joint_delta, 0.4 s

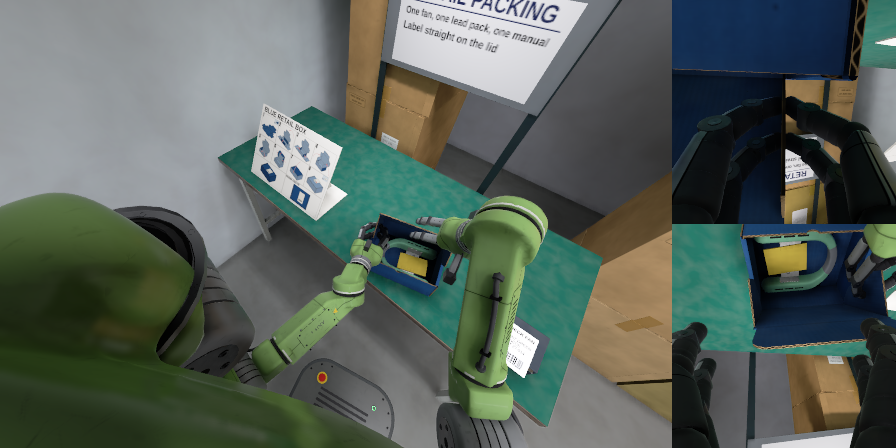R joints -22 -33 84 86 45 -138 -19, 480 -66 301, 50 8 -87, -1 100 8, 126, tips 18 -74 147, 18 74 147, -18 74 147, -18 -74 147. L joints -22 -30 26 93 -50 -32 -20, 556 111 127, 97 3 -24, -3 100 -1, 0, tips 19 5 145, 18 -7 145, -18 -6 146, -18 6 145. Torso joints 752. Base. Camera 97 33 788, 52 26 -81, 44 -90 0

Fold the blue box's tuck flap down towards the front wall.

R513539481456501518485500t500499500i500500500m500500500r500500500 L501503498498497502503500t500470480i500542466m500543463r500458465 B500500500
